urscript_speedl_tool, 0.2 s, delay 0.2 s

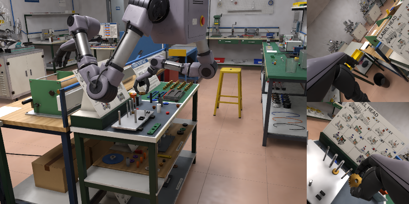R -81 473 1721, -3 100 2, -98 -3 18, 37, tips 14 21 124, 23 72 125, 5 73 125, -12 43 56, -28 40 50. L -385 228 1288, -19 98 -8, 82 12 -56, 96, tips 15 12 123, 26 -105 124, 5 -106 125, -16 -106 122, -40 -102 103. Base. Camera 1424, -1 30 95, 100 2 0

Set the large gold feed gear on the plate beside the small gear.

speedl(in_tool([0.077, 0.074, -0.036, -0.04, 0.01, -0.70]), a=5) # right
rq_move(198) # right
set_thumb([0.000, 0.000, 0.000]) # right
set_index([0.000, 0.000, 0.000]) # right
set_middle([0.000, 0.000, 0.000]) # right
set_ring([0.000, 0.000, 0.000]) # right
set_little([0.000, 0.000, 0.000]) # right
speedl(in_tool([0.000, 0.000, 0.000, 0.00, 0.00, 0.00]), a=5) # left
rq_move(0) # left
set_thumb([0.000, 0.000, 0.000]) # left
set_index([0.000, 0.000, 0.000]) # left
set_middle([0.000, 0.000, 0.000]) # left
set_ring([0.000, 0.000, 0.000]) # left
set_little([0.000, 0.000, 0.000]) # left
set_base([0.000, 0.000, 0.00])
